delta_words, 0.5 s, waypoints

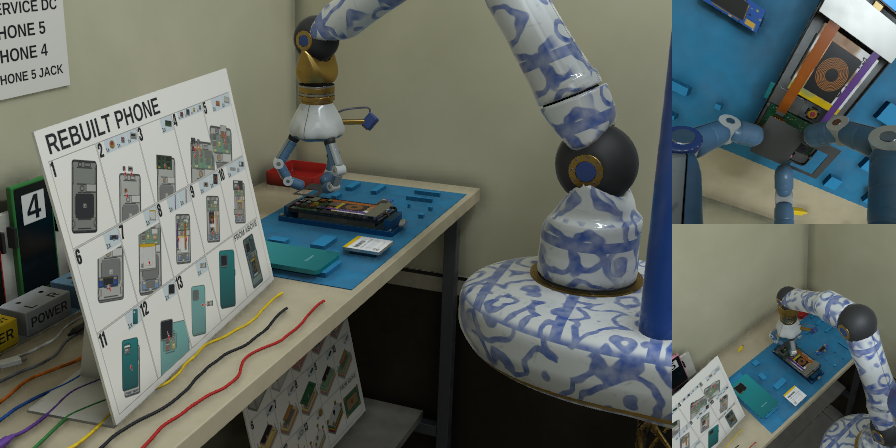R -31 425 1505, 0 100 0, -43 0 -90, 41, tips 0 -29 133, 25 14 132, -25 14 133. Base. Camera 477, 0 31 95, 100 0 0

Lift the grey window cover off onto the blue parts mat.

R left 65 down 3 near 52 tipaway 0 close 15t500502499i498499499m502499499 B500500500
